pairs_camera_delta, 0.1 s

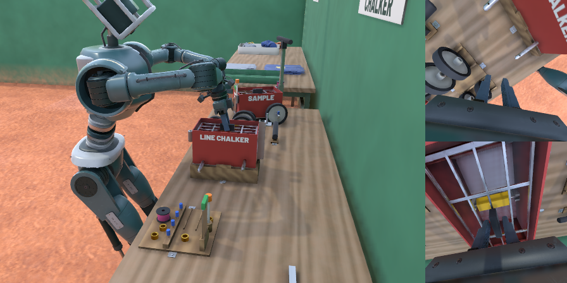R 60 -63 1487, 25 91 33, 17 -38 91, 28. L 35 -156 1726, 5 95 30, -87 19 -46, 24. Base. Camera 1459, 0 -92 -38

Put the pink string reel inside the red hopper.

R: position x=+0 y=-18 z=-8 | L: position x=+0 y=+0 z=+0 | base forward=+0 left=+0 turn_left=+0.0
